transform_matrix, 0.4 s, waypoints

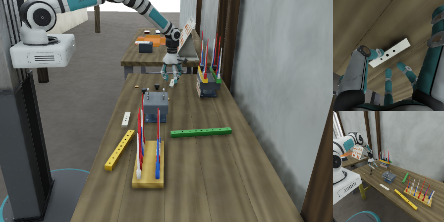R 674 306 38, -1 0 -100, -95 30 1, 45, tips 0 -31 147, 112 -36 129, 18 25 146, -18 25 146, -112 -36 129. Base. Camera 360 -1269 561, 16 89 -42, 98 -17 2
matrix: -0.299 -0.954 -0.007 0.674 -0.954 0.299 0.002 0.306 0.001 0.008 -1.000 0.038; gripper: 0.045; thumb: 0.000 -0.031 0.147; index: 0.112 -0.036 0.129; middle: 0.018 0.025 0.146; ring: -0.018 0.025 0.146; little: -0.112 -0.036 0.129
base: 0.000 0.000 0.000

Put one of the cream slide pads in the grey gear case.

matrix: -0.297 -0.955 -0.003 0.674 -0.955 0.297 0.000 0.304 0.001 0.003 -1.000 0.031; gripper: 0.046
